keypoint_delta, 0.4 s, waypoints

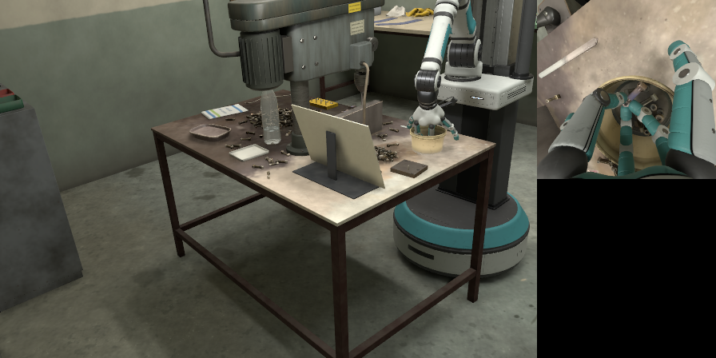R 528 685 1716, 16 93 34, -60 37 -71, 6, tips 0 -11 146, 89 -29 145, 6 9 146, -7 9 146, -89 -29 145. Base. Camera 728, -4 42 91, 100 9 0

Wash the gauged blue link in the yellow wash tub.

R498520498503496506511494515t499513492i500500500m493491494r507490493l500500500 B500500500
